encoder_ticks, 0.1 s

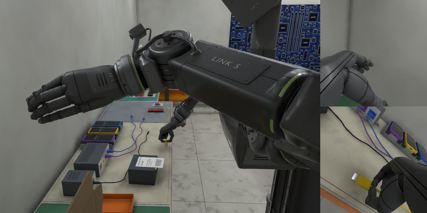R joints 76 96 -132 89 18 8 72, 312 -550 24, 0 8 -100, 100 -4 0, 0, tips 15 32 90, 16 45 91, 5 37 56, -8 33 50, -18 33 46. L joints 9 108 22 138 61 -63 130, 464 273 542, 70 -44 -57, -63 -75 -20, 81, tips 13 10 103, 18 -89 104, 3 -89 105, -11 -90 102, -24 -88 86. Torso joints 816. Base. Camera 280 681 681, 5 -94 -34, -100 -5 -1
2911,3141,549,3065,2257,2141,2869,0,15,32,90,16,45,91,5,37,56,-8,33,50,-18,33,46,2150,3278,2302,3620,2745,1334,3530,81,13,10,103,18,-89,104,3,-89,105,-11,-90,102,-24,-88,86,816,0,0,2048

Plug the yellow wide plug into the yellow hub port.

2536,3193,965,3163,2098,2085,3152,0,16,40,85,18,37,87,5,37,54,-8,34,49,-18,34,44,2149,3279,2302,3618,2744,1335,3530,81,13,10,103,18,-89,104,3,-89,105,-11,-90,102,-24,-88,86,816,0,0,2048
